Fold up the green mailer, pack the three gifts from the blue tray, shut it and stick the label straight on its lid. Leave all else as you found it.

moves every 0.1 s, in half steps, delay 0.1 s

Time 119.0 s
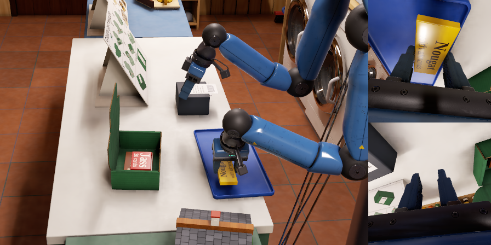C531 R509720666463593507483501402030e601703663 L539738592497591541400500492049e618705554

L407464530500504500500
L400472529501504502500
L399474527501504502500
L398476525
L397482523500504500500
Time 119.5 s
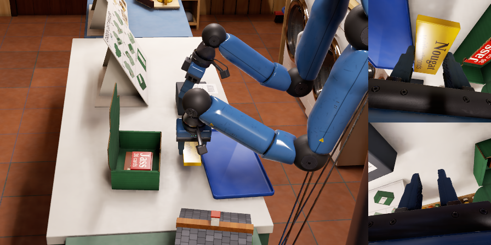C531 R509720666463593507483501402030e601703663 L512729600499591541400500496049e590703560

L396490524
L396496524501502502500
L402508524499502503500
L410526523498502501500
L438528516
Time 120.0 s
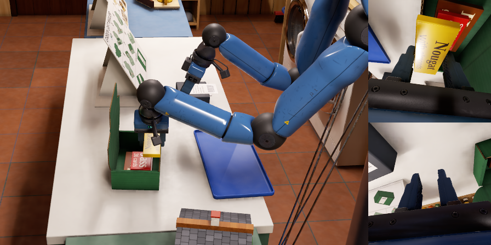C531 R509720666463593507483501402030e601703663 L481730608501591540400501500049e558688567

L475514508
L496502501
L504500499501500502500
hold
L500510500
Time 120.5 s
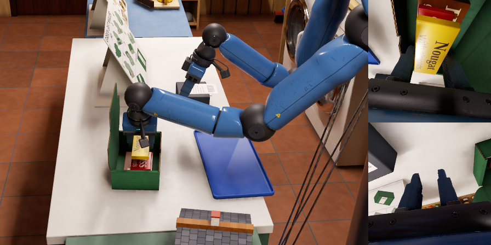C531 R509720666463593507483501402030e601703663 L478732609500591541400500500049e556686568

L498526501
L500536500
L502538499
L502534499
L500524500
